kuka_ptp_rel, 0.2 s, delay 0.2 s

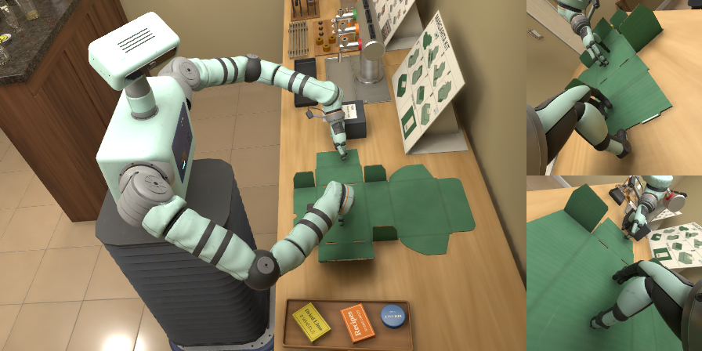R joints 55 31 -55 82 90 -63 -10, 501 -20 14, 1 1 -100, 26 97 1, 73, tips 13 -3 105, 18 82 106, 3 82 104. L joints 44 55 -49 80 120 -63 -46, 506 231 3, 2 -7 -100, -25 97 -7, 28, tips 13 -11 91, 13 -67 92, 5 -36 62. Torso joints 256. Base. Camera 490 -917 1116, -15 69 -71, 98 4 -18

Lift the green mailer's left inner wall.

R: PTP_REL {A1 0.02, A2 -0.03, A3 0.02, A4 -0.12, A5 0.08, A6 0.00, A7 -0.11}
R: GRIP(71.9)
L: PTP_REL {A1 -1.25, A2 -0.67, A3 1.76, A4 -0.74, A5 2.23, A6 0.14, A7 -2.76}
